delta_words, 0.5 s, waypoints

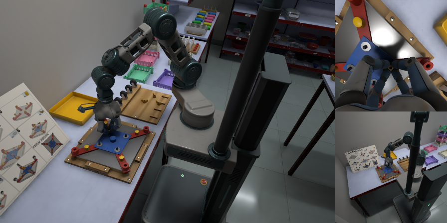R -200 704 708, 0 100 0, 35 0 93, 12, tips 0 -18 154, 15 0 156, 0 13 155, -14 0 157. Base. Camera 754, 6 63 77, 100 -9 0

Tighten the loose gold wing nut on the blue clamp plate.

R left 2 near 2 cw 22 close 12t500502499i477500487m498490495r526500483 B500500500
